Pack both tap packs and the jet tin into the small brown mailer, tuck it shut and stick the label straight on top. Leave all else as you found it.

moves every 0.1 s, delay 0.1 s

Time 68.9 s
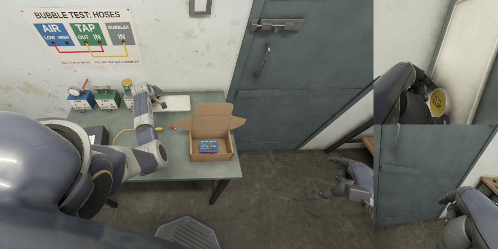C555 R594614288488594533557479579072t515488623i515605624m506543574r490540566l479539559e551633220 L456672410470594517452500412028t514483624i515424625m507457572r490460565l479461558e472622305 E526555

L500472499t501487498m500500497r500500497l501499498e506497503
L500469499m500500497l500500498
L500477499t501486498m500500497r500500497l500500498
L500489499m500500497l500500498
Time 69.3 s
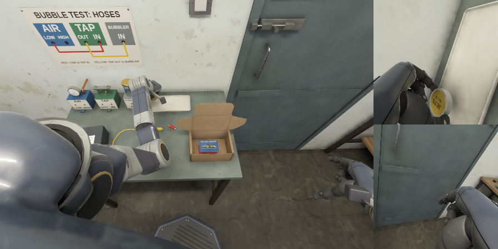C555 R594614287488594533557480579072t515488623i515605624m506543574r490540566l479539559e551633220 L456662410470594517452500412027t515483624i515425625m507457569r491460561l479460555e474621306 E526555

L500497499m500500497r500500497l500499498
hold
Lm500499498r499499498l500499498
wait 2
L500498499m500499499r500498499l500499499
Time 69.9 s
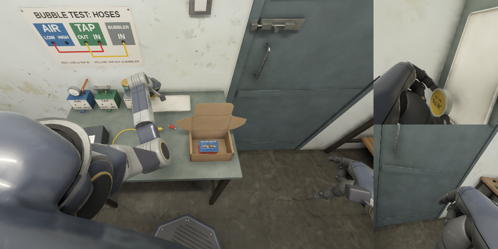C555 R594614287488594533557479579072t515488623i515605624m506543574r490540566l479539559e551633220 L456660410470594516452500412028t515483624i515425625m507456564r490459557l479459551e474621306 E526555

hold
hold
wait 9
L505491478500497500500
L512484457500495500500
